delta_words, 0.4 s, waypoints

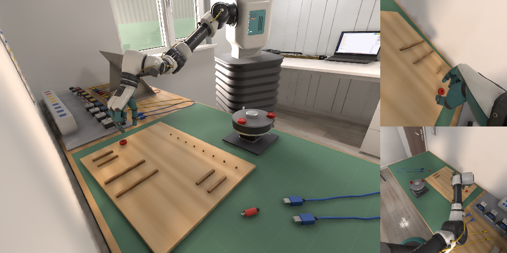R -242 302 593, 0 100 1, -55 1 -84, 23, tips 15 21 124, 15 73 125, 6 43 74, -10 40 66, -21 39 59. Base. Camera 387, -4 48 88, 100 9 0

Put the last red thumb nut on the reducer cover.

R left 38 down 6 away 2 ccw 4 open 1t500500500i500500500m500500499r500500500l500500499
